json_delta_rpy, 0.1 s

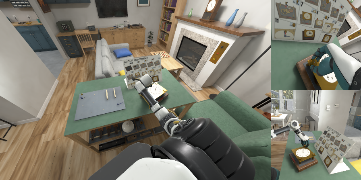R 483 -470 98, 1 1 -100, 59 -81 0, 17, tips 15 30 124, 24 62 125, 6 62 125, -10 41 57, -22 41 52. Base. Head -35 46. Camera 57 -51 698, 57 -40 -72, -58 -81 0

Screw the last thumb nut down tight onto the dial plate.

{"arm": {"position": {"x": -0.3, "y": -0.3, "z": -0.2}, "rotation": {"roll": 0.0, "pitch": -0.1, "yaw": -11.9}, "grip": 0.03}}
